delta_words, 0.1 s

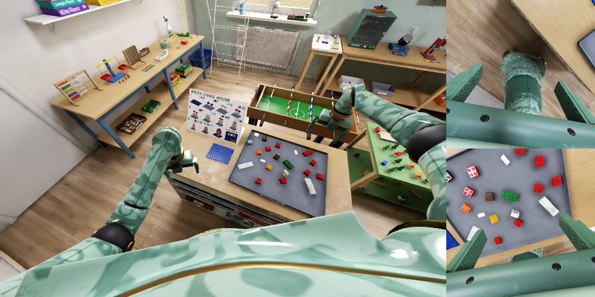R 462 529 463, 0 100 0, 86 0 -51, 110. L -169 559 287, 0 100 0, 99 0 16, 110. Base. Head -9 54. Camera 1649, 0 81 59, 100 0 0

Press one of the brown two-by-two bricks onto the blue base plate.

R left 1 up 1 near 1 tipaway 0 L left 1 near 1 B516487561
